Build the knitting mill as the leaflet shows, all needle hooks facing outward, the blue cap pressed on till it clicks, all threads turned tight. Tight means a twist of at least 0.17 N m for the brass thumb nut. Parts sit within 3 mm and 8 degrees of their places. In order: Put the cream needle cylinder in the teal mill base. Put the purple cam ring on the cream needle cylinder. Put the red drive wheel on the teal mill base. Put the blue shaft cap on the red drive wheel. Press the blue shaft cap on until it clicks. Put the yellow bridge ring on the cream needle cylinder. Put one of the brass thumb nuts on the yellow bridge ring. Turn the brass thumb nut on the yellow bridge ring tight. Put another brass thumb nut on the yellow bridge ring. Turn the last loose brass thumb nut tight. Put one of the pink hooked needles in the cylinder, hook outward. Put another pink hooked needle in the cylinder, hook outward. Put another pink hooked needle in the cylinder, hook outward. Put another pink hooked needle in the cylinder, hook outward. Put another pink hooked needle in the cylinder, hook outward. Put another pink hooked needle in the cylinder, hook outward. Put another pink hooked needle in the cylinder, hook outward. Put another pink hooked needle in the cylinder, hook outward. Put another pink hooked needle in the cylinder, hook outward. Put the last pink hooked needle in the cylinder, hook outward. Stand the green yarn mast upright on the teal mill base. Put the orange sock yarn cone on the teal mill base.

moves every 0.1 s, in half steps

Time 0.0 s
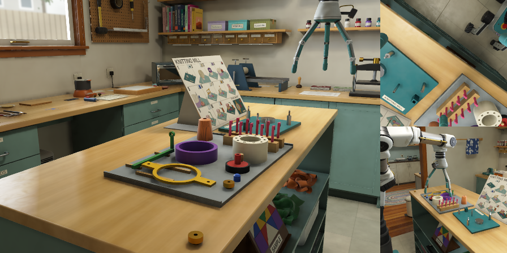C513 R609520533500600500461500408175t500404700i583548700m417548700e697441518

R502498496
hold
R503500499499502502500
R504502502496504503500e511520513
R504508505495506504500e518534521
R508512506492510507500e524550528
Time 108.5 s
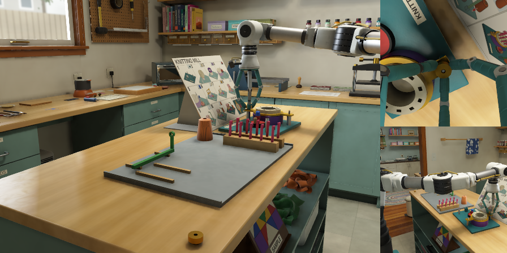C513 R562560600502600501520498598018t500484699i514508699m488508699e637496553

R499496497500646500500t500513496i485491495m513488494
R499496497500646500500t500515496i483490494m516487493
R499496497500646500500t500517495i482489493m518486492
R501496498502646501500t500518494i481488492m519485491
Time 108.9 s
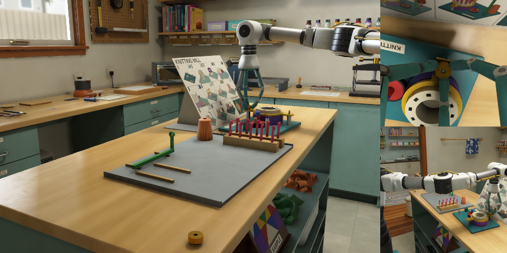C513 R562560600503600499585498552018t500484699i513508699m487508699e636497553

R501496498502646501500t500517494i481487492
R501496498500646500500
R501496498500646500500
R501496498500646500500
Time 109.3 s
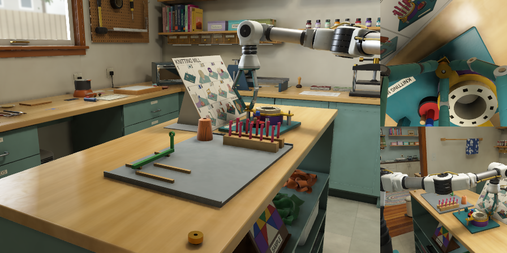C513 R562560600501600497598498483018t500485699i513508699m488508699e636497553

R502496496501646498500
R502496496500646500500
R502496496500646500500m519483490e504498502
R502496496502646501500
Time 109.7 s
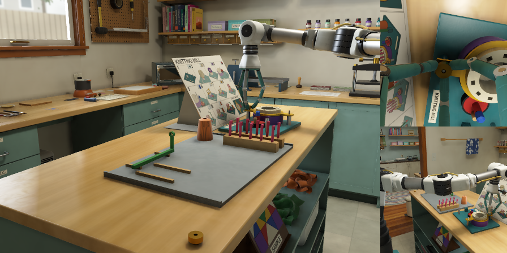C513 R562560600499600497546498411018t500484699i514508699m488508699e637498553

R502496496500646500500
R502496496500646500500t500514496i483489493m515485493
R502496496500646500500t500516495i481488492m517484492
R502496496500646500500t500517494i480487491m518483491
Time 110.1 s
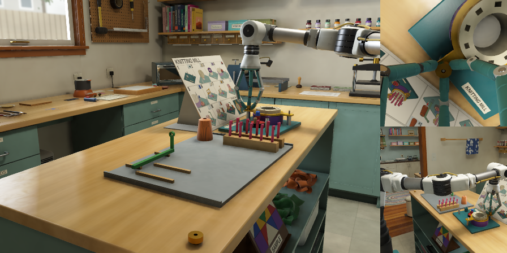C513 R562560600497600498476498403018t500484699i514508699m488508699e640498553

R502496496500646500500
R502496496500646500500t500512496i486491494m511487494
R502496496500646500500
R502496496500646500500
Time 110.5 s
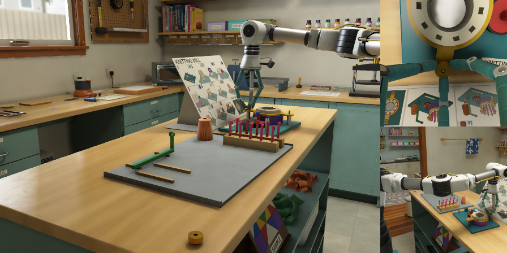C513 R561560600497600501408498461018t500483700i514508699m488507699e641498553

R502496496500648500500
R502496496500640500500
R502496496500602500500e490496497
hold
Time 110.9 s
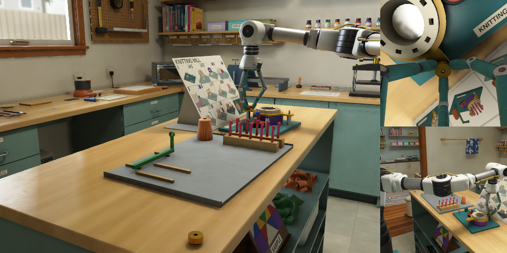C513 R561560600499600502405498531018t500483699i514508699m487507699e640498553

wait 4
Rt500507498i493496497m506494497
R503496495t500499500i500500501m501500500
Ri501500500m499500500
R503496495t500498500i501500500m499500500
Rt500498500i501501500m498500500
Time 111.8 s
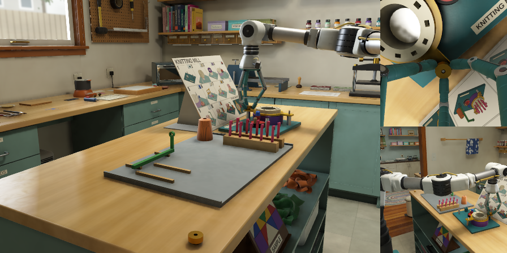C513 R562560600499600502406498535022t500482700i515509700m486509700e640497553

Rt500497500i502501500m498500500
Rt500497500i503501500m497501500
hold
Rm498501500
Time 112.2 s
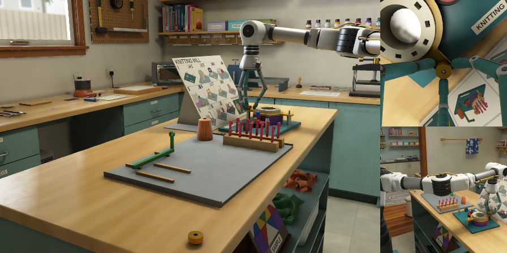C513 R562560600499600502406498535029t500478700i518510700m482510700e640497553

Ri501501500
R502496496500476500500m499501500
R502496496500432500500
R502496496500390500500
R503496499500366500500
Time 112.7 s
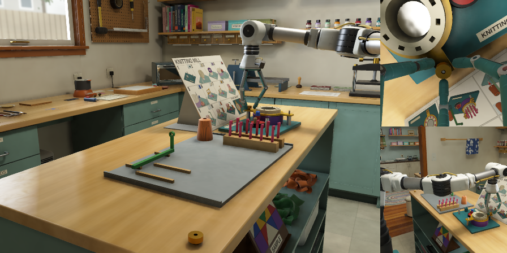C513 R562560600498600502400498507031t500478700i519511700m481511700e641498553

R503496499500358500500
R501496498500356500500
R502496496500354500500
R502496496500354500500
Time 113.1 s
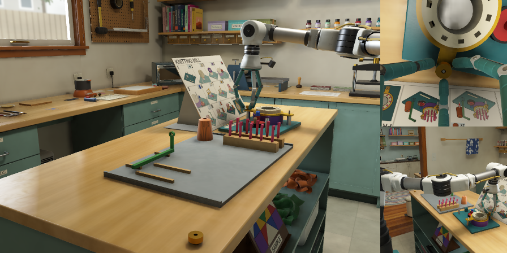C513 R562560600498600500426498433031t500478700i519511700m481511700e640498553

R502496496500354500500
R501496498500354500500
R499498497500354500500
R499498497499354502500
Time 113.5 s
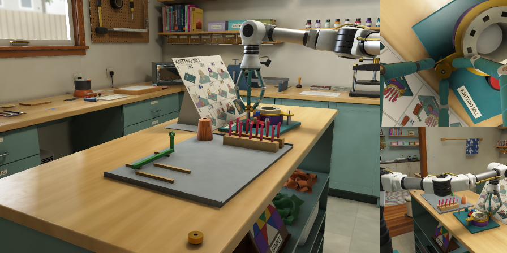C513 R562560600499600498499498400031t500478700i519511700m481511700e638498553

R500498496499354502500
R502496496501354503500e487494500
R502496496502354501500
R502494496502354501500
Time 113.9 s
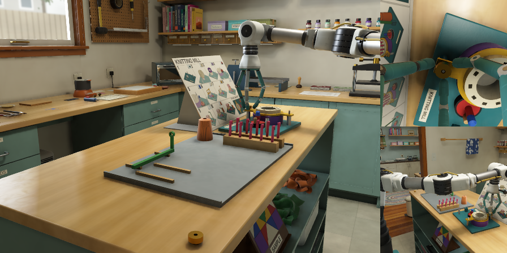C513 R562560600500600497573498431031t500478700i519511700m481511700e637497553

R500494496500354500500
R500496496500354500500
R500498496500354500500
R500498496500354500500
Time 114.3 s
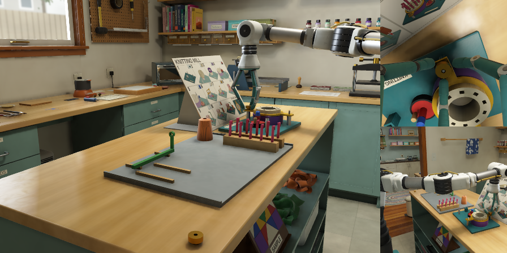C513 R562560600502600498600498507031t500478700i519511700m481511700e636497553

R502496496500354500500
R503496495500354500500
R502496496500354500500
R502496496500354500500
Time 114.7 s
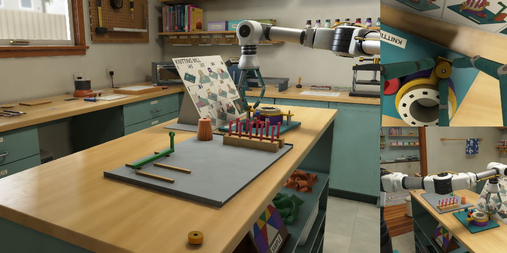C513 R562560600503600500563498578031t500478700i519511700m481511700e636497553

R502498496500354500500
R503498495500354500500
R503498495500354500500e506498501
R502496496500354500500
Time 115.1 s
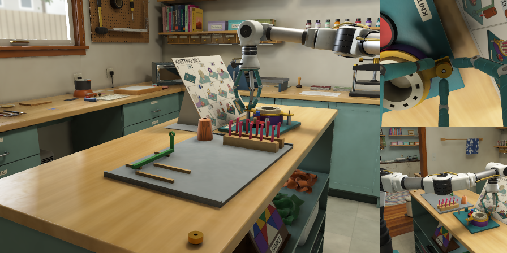C513 R562560600502600502486498599031t500478700i519511700m481511700e638497553

R502496496500380500500
R502496496500422500500
hold
hold
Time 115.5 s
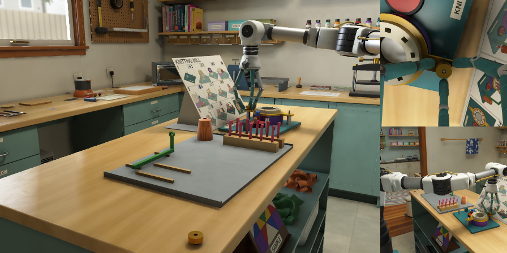C513 R562560600500600503437498578031t500478700i519511700m481511700e640497553

Rt500505500i495498500m505497500
hold
Rt500505500i495497500m505497500
Rt500505500i496497500m505497500
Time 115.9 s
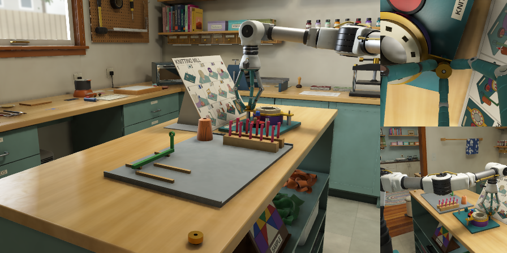C513 R562560600500600503436498577021t500483700i515509700m486509700e640497553

Rt500504499i495497498m505497498
Rt500510496i488493495m513492495
Rt500516494i480489491m520488491
Rt500517494i479488491m521488491
Rt500516494
Ri480489492m521488491
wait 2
R501496498500540500500
